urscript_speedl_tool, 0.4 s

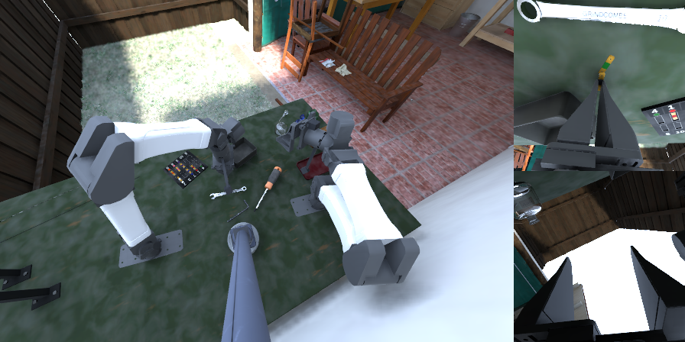R 105 492 428, -71 22 67, -71 -20 -68, 75. L -120 610 333, -3 97 22, -100 -1 -9, 5. Camera 1478, 0 87 50, 100 0 0

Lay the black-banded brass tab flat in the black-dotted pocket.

speedl(in_tool([0.000, 0.000, 0.000, 0.00, 0.00, 0.00]), a=5) # right
rq_move(0) # right
speedl(in_tool([-0.094, 0.100, -0.066, -0.08, 0.06, -0.51]), a=5) # left
rq_move(253) # left
